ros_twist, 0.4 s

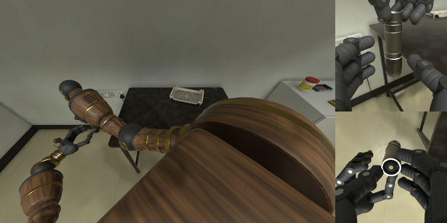R 714 -33 143, 13 9 -99, -54 -83 -15, 21, tips 0 -20 145, 23 15 146, 0 20 147, -23 16 146. L 710 15 86, 31 -95 -2, -94 -30 -15, 44, tips 0 32 145, 23 -30 147, 0 -30 147, -23 -30 147. Camera 106 -56 671, 47 -48 -74, -71 -70 0

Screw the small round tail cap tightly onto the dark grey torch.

right_twist: {linear: {x: 0.003, y: -0.008, z: 0.000}, angular: {x: 0.00, y: 0.00, z: 0.00}}
right_gripper: {position: 0.006}
right_thumb: {thumb_x: 0.000, thumb_y: 0.000, thumb_z: 0.000}
right_index: {index_x: 0.000, index_y: 0.000, index_z: 0.000}
right_middle: {middle_x: 0.000, middle_y: 0.000, middle_z: 0.000}
right_ring: {ring_x: 0.000, ring_y: 0.000, ring_z: 0.000}
left_twist: {linear: {x: -0.009, y: 0.028, z: 0.002}, angular: {x: 0.00, y: 0.00, z: 0.00}}
left_gripper: {position: 0.044}
left_thumb: {thumb_x: 0.000, thumb_y: 0.000, thumb_z: 0.000}
left_index: {index_x: 0.000, index_y: 0.000, index_z: 0.000}
left_middle: {middle_x: 0.000, middle_y: 0.000, middle_z: 0.000}
left_ring: {ring_x: 0.000, ring_y: 0.000, ring_z: 0.000}
